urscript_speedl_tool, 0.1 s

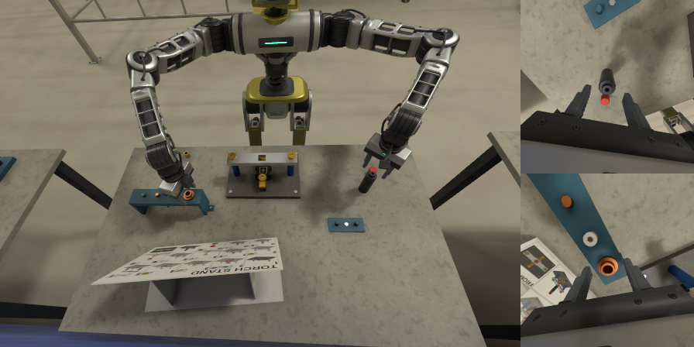R -290 679 369, 0 100 0, 30 0 95, 58. L 333 663 428, 0 100 0, -74 0 68, 57. Base. Camera 800, -6 84 54, 100 7 0

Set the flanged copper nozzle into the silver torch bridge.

speedl(in_tool([-0.001, -0.001, 0.014, 0.00, 0.00, 0.00]), a=5) # right
rq_move(121) # right
speedl(in_tool([0.000, 0.000, 0.000, 0.00, 0.00, 0.00]), a=5) # left
rq_move(123) # left
set_base([0.000, 0.000, 0.00])
